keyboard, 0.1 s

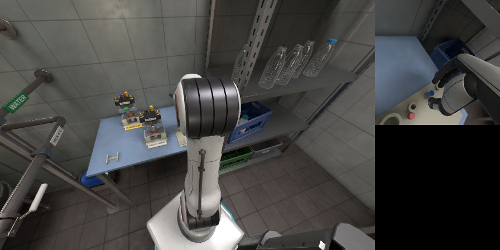R 56 584 656, 0 100 0, 68 0 73, 39, tips 21 36 177, 34 97 178, 9 97 178, -14 58 94, -31 55 84. Base. Camera 1461, 0 70 71, 100 0 0

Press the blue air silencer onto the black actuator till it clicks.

> f2 x1 thumb 0 2 0
